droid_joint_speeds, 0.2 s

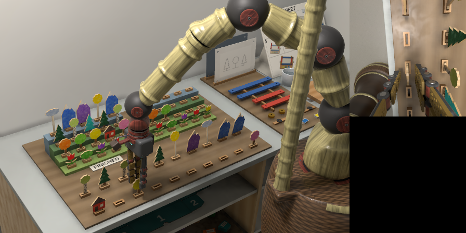R joints -71 25 31 87 1 37 142, 218 559 78, -1 0 -100, 94 33 -1, 30. Torso joints 257. Base. Camera -1031 849 1155, 80 -26 -55, -28 -96 4

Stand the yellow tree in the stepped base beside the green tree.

[0.00, 0.03, 0.02, -0.01, 0.00, -0.05, 0.00, 0.77, 0.000, 0.000, 0.000, 0.00]
